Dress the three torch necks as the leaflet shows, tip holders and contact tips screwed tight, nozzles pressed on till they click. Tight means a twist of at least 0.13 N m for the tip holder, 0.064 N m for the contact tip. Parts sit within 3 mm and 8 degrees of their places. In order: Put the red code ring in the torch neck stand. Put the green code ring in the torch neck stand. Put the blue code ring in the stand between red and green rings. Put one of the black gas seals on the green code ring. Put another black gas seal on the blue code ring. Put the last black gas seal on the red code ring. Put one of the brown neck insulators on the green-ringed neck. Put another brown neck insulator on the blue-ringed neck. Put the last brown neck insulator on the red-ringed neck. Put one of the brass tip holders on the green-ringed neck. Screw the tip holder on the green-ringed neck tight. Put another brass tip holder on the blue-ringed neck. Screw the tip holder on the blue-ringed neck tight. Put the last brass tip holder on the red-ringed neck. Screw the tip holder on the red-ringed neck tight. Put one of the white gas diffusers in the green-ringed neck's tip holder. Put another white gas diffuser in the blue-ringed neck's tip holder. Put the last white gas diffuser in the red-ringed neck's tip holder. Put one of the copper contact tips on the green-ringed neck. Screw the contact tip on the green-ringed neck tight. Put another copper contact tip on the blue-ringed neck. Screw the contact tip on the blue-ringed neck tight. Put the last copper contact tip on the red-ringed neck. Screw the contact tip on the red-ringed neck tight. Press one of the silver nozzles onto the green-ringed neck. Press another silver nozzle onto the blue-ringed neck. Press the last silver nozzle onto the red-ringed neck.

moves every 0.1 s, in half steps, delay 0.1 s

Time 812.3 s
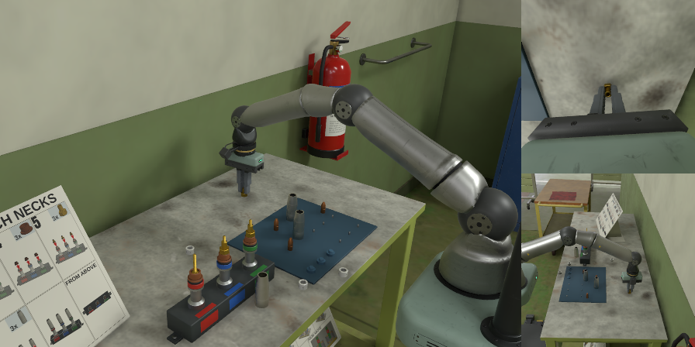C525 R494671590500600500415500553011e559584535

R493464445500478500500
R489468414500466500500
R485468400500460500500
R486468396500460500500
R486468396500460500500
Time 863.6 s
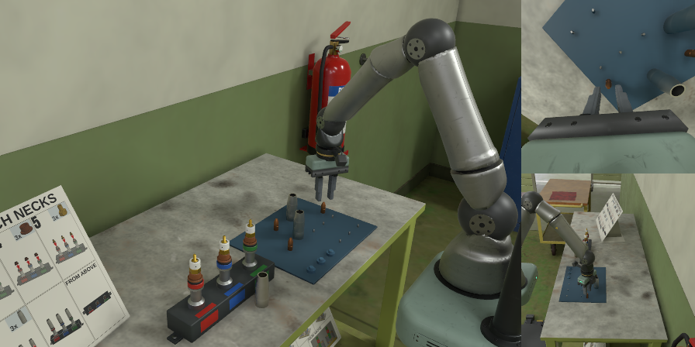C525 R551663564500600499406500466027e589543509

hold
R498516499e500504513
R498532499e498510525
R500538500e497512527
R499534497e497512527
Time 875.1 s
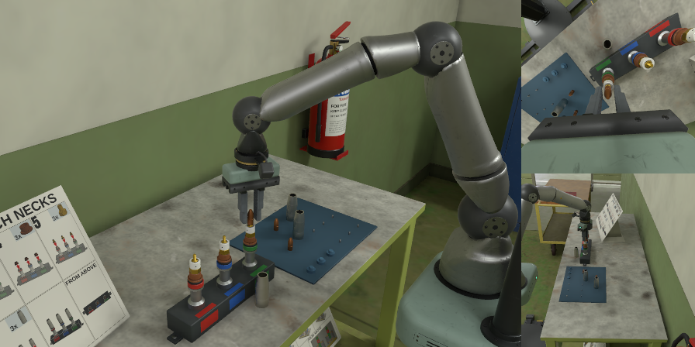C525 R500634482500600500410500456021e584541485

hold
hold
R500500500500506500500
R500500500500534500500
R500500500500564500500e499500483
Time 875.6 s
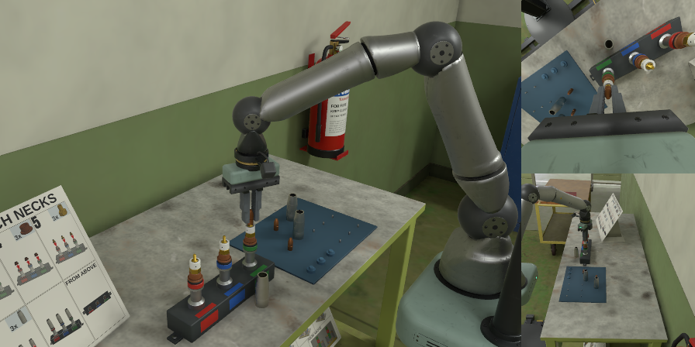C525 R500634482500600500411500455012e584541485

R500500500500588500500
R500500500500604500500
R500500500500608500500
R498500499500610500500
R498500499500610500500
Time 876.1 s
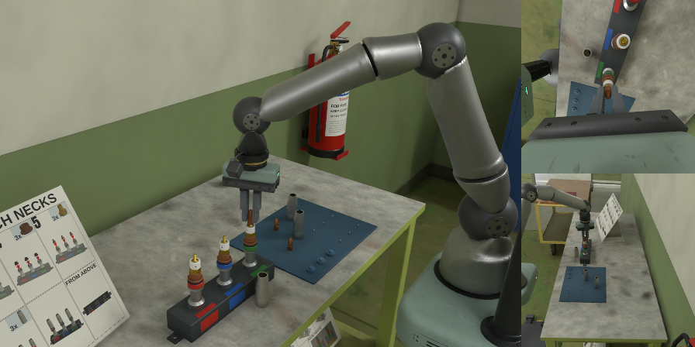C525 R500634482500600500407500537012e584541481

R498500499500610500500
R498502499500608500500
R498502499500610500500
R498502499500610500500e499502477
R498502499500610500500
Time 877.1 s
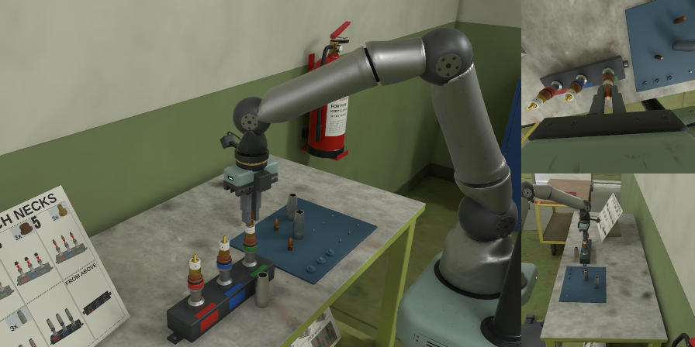C525 R500634482500600500580500560012e584542472

R500502500500608500500e496506473
R500502500500610500500
R500502500500610500500
R500502500500610500500
R500502500500606500500
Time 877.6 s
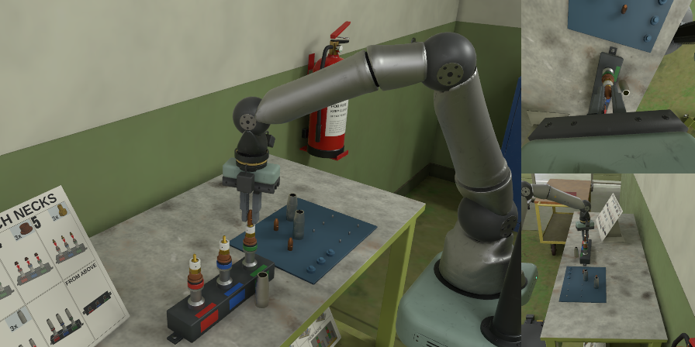C525 R500634482500600500591500459012e583543465

R500502500500596500500
R500502500500578500500
R500502500500544500500
R500502500500514500500
hold
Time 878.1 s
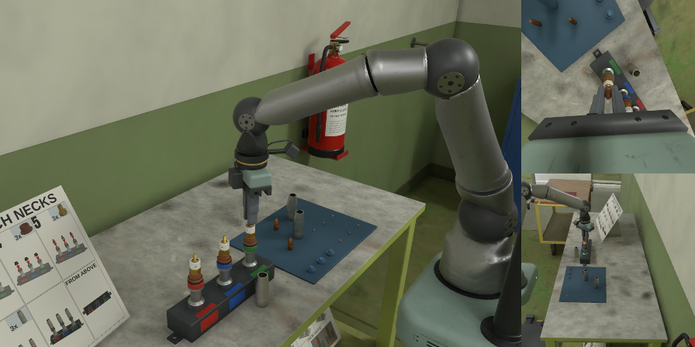C525 R500634482500600500536500407012e582545460

hold
R500502500500498500510
R500502500500498500509
hold
hold
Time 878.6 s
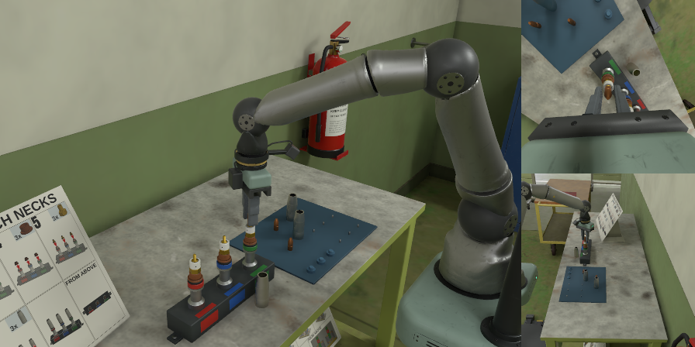C525 R500634482500600500536500407021e582545460

R500498500500482500500
R500498500500452500500e500498506
R500500500500424500500
R500502500500404500500
R499500502500394500500
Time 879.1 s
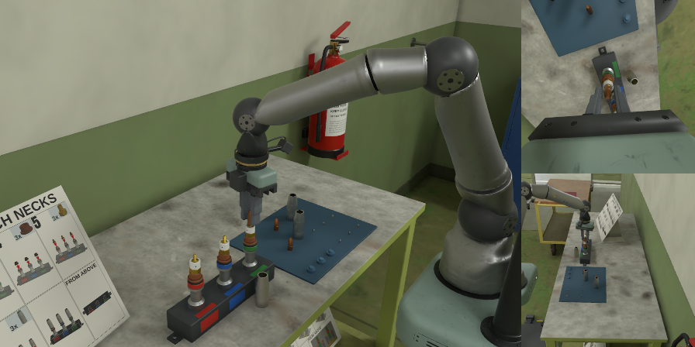C525 R500634482500600500572500431021e583544462

R500498500500392500500
R500500500500390500500
R500500500500392500500
R500500500500392500500
R500500500500390500500
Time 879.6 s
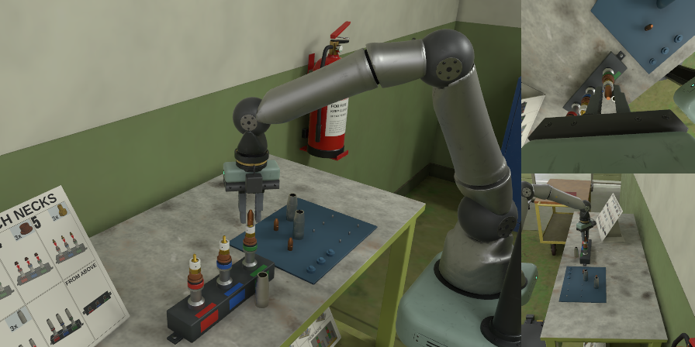C525 R500634482500600500596500527021e583542469

R500500500500390500500e500500513
R500500500500392500500
R499500497501392498500
R499500502501392498500
R500500500500392500500
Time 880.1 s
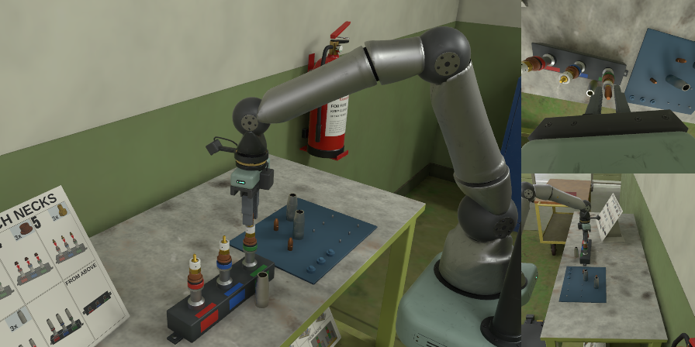C525 R500634482500600500523500597021e584542474

R500498500500392500500
R500500500500390500500
R500502500500390500500
R500500500500392500500
R500500500500392500500
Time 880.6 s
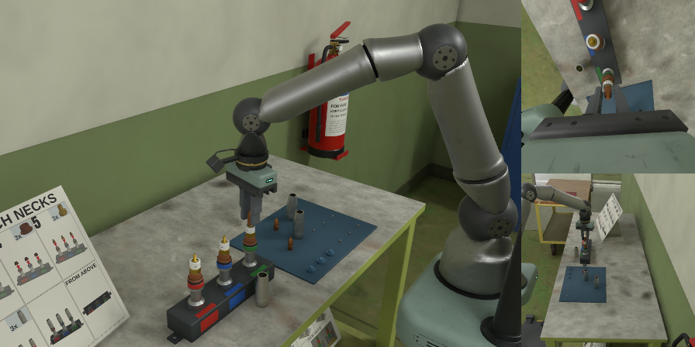C525 R500634482500600500427500568021e584541479

R500500500500392500500e499500510
R500500500500392500500
R500500500500398500500
R499500502500412500500
R500500500500436500500
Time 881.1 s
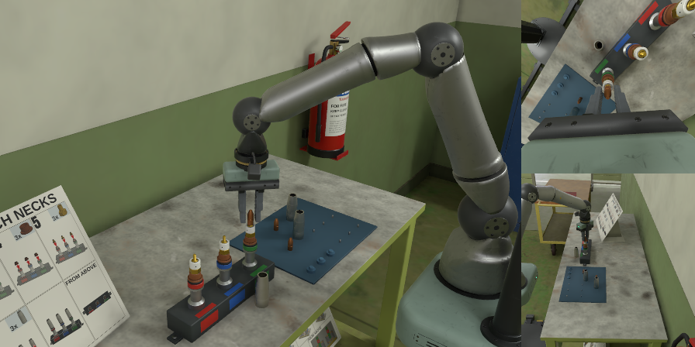C525 R500634482500600500403500475021e584541483

R501500498500466500500
R500500500500488500479
R500500500
hold
hold
R500500500500518500500
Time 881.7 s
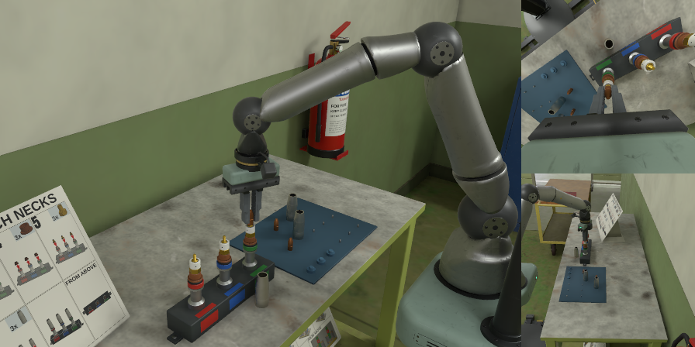C525 R500634482500600500412500453012e584541485

R500500500500550500500
R500500500500578500500
R500502500500598500500
R500502500500606500500
R498502499500610500500e499500478
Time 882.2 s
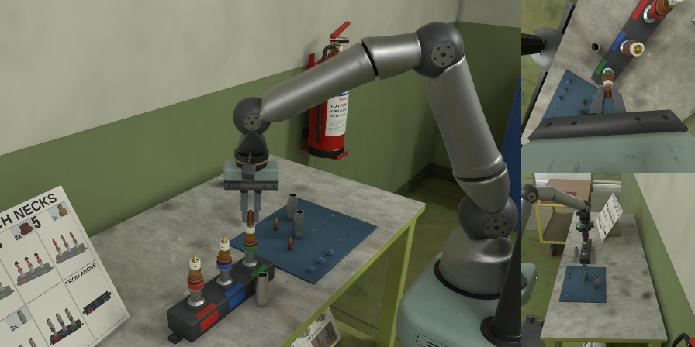C525 R500634482500600500400500506012e584541483

R498502499500610500500
R498502499500610500500
R498502499500610500500
R498502499500610500500
R498502499500610500500
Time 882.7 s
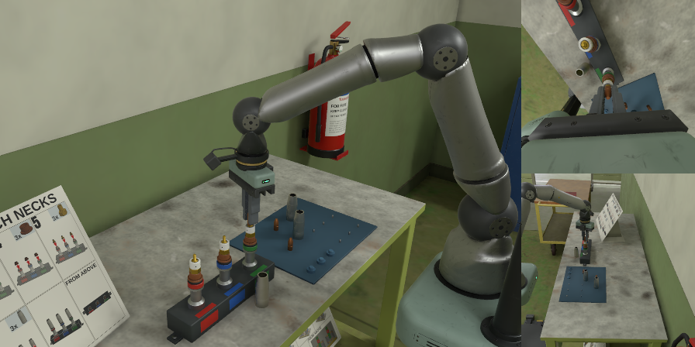C525 R500634482500600500457500590012e584541478

R498502499500610500500
R498502499500608500500e499502477
R498502499500608500500
R498502499500610500500
R497502501500610500500
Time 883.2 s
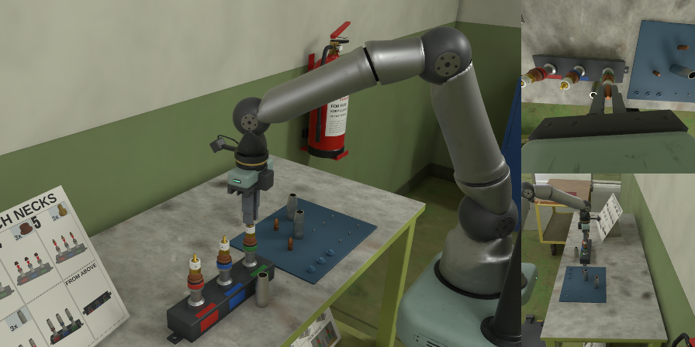C525 R500634482500600500557500582012e583542473

R499502502500610500500
R499502502500610500500
R500502500500610500500
R500502500500610500500e497508472
R500502500500610500500
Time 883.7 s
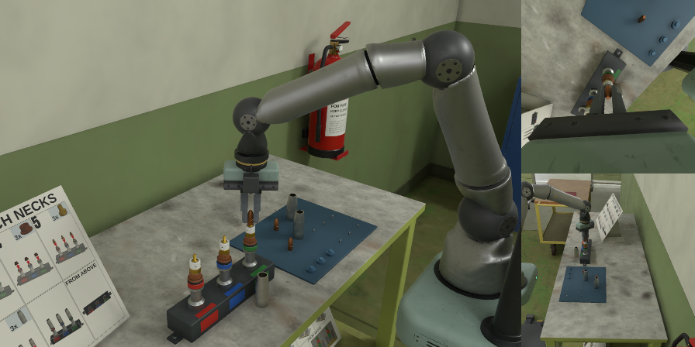C525 R500634482500600500599500490012e583543468

R500502500502610501500
R499502502500602500500
R500502500500588500500
R500502500500562500500
R500502500500528500500
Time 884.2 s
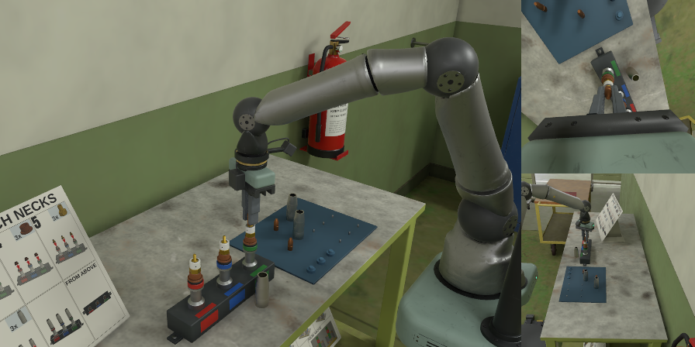C525 R500634482500600500547500412012e583545461

hold
hold
R500502500501500498510
R500502500501500498509
R500502500500498500500
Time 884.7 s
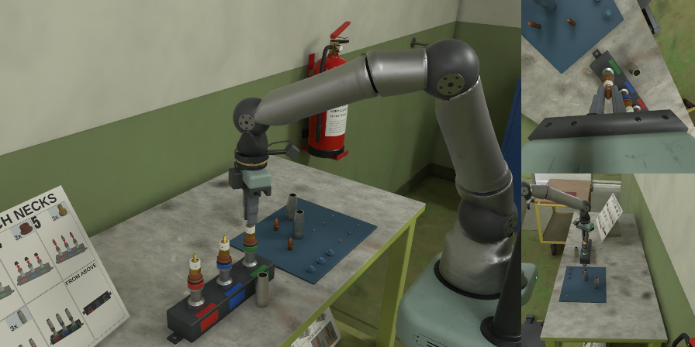C525 R500634482500600500535500406017e582545460

hold
R500498500500494500500
R500500500500468500500
R499500502500436500500
R500500500500412500500
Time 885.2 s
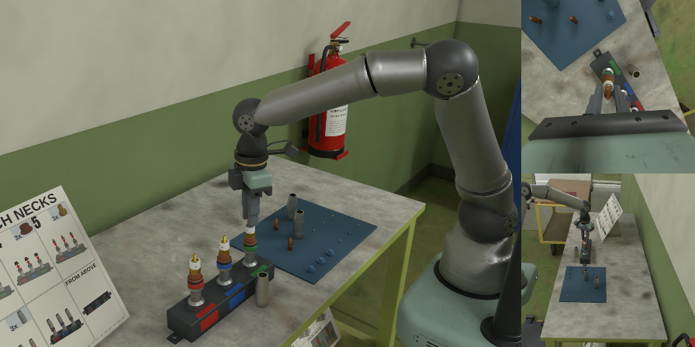C525 R500634482500600500545500411021e582545461

R500500500500398500500
R500500500500392500500
R500500500500390500500e503494518
R500500500500392500500
R500500500500392500500
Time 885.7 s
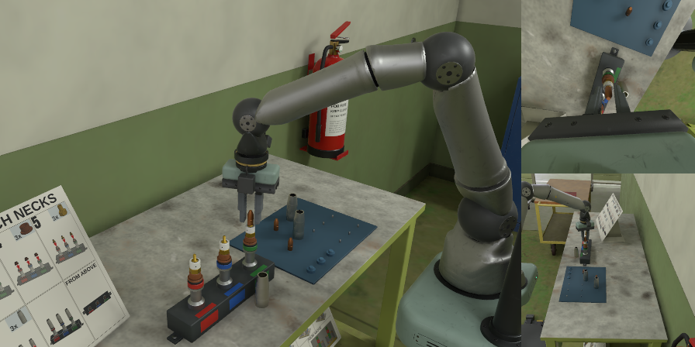C525 R500634482500600500599500486021e583543467

R500500500498392499500
R500500500500392500500
R500500500500390500500
R500500500500390500500
R498498499500392500500
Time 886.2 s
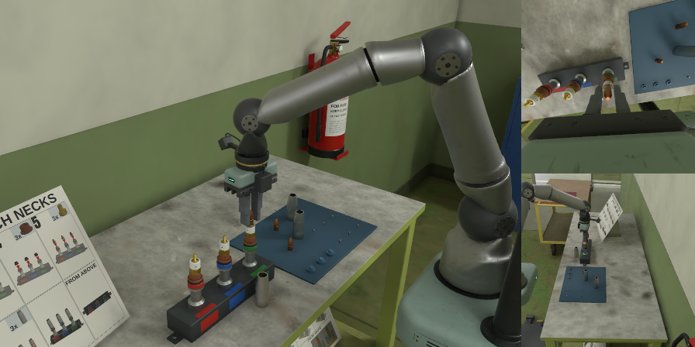C525 R500634482500600500561500579021e584542473

R500498500500392500500
R500500500500392500500e499500510
R500502500500390500500
R500502500500390500500
R501500503500392500500
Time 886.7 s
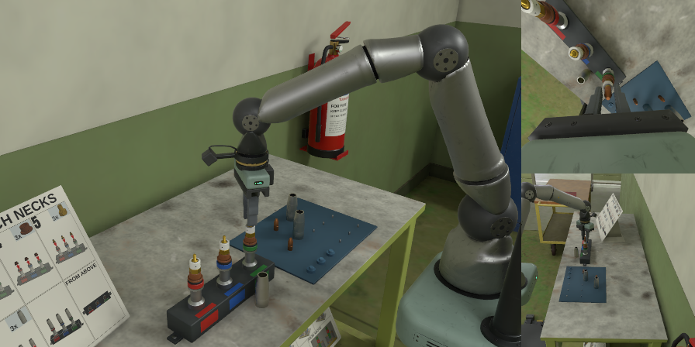C525 R500634482500600500462500592021e584541478

R500500500500392500500
R500500500500392500500
R500500500500390500500
R500500500500394500500
R500500500500406500500
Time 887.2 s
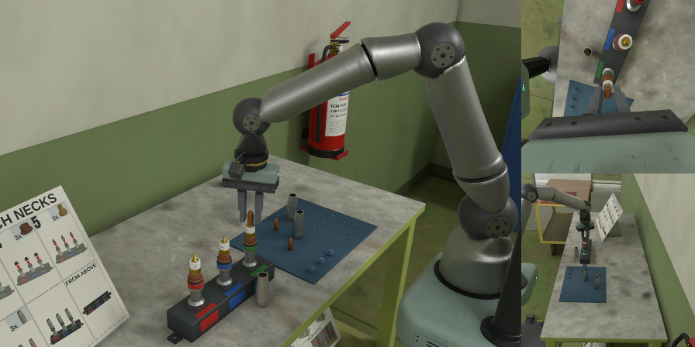C525 R500634482500600500401500512021e584541483

R500500500500422500500
R500500500500452500500
R500500500500480500479
R500500500500494500500
R500500500
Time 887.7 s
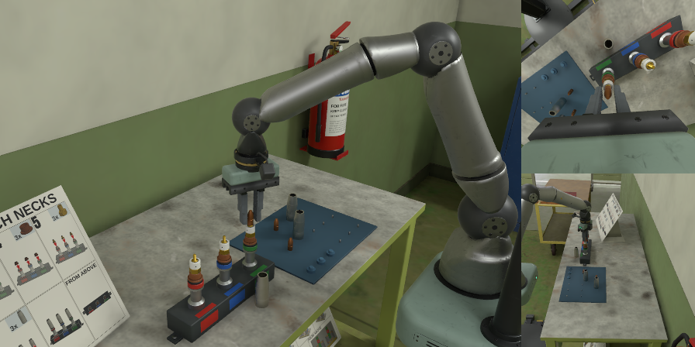C525 R500634482500600500411500454017e584541486

hold
R500500500500506500500e501500490
R500500500500532500500
R500500500500564500500
R500500500500588500500
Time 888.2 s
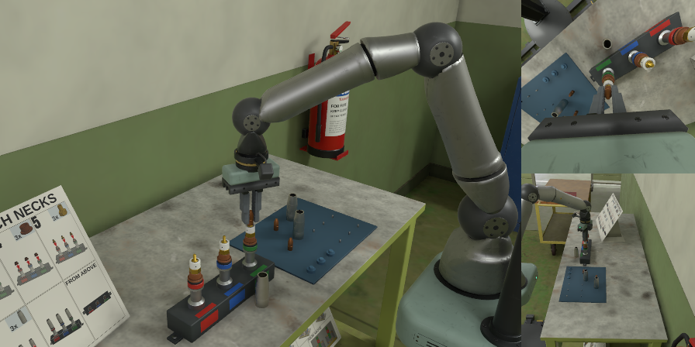C525 R500634482500600500407500464013e584541484

R500500500502604501500
R498500499502610501500
R498500499500610500500
R498500499500608500500
R498500499500610500500
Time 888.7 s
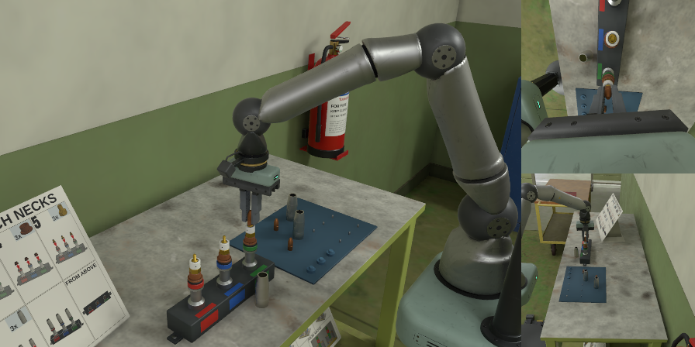C525 R500634482500600500417500556013e584541480

R498500499500610500500
R498500499500610500500e499500477
R498500499500610500500
R498500499500610500500
R497500501500610500500
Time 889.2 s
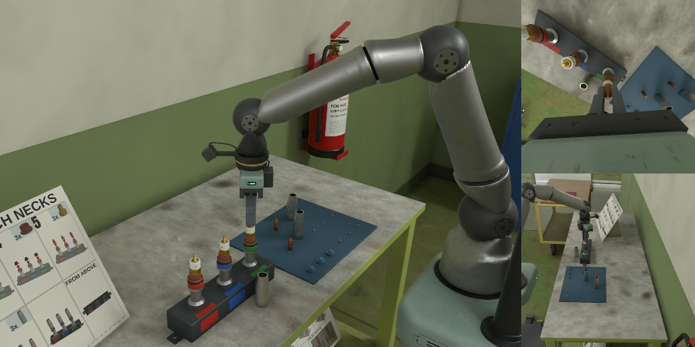C525 R500634482500600500509500600013e583542475

R497500501500608500500
R497500501502608501500
R497500501502610501500
R497500501502610501500
R499500502500610500500e498506474
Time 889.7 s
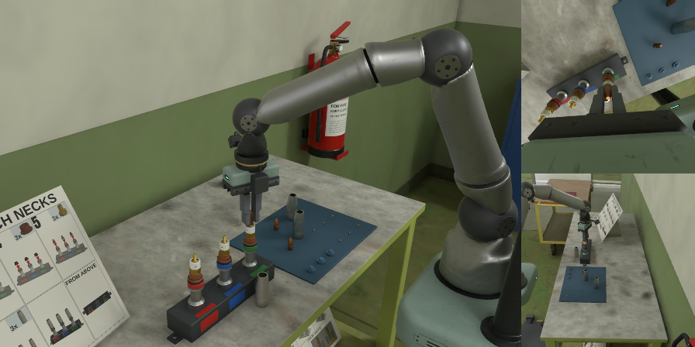C525 R500634482500600500591500541013e583542471

R499500502500610500500
R499500502502610501500
R500500500502610501500
R498500499500608500500
R498500499500596500500
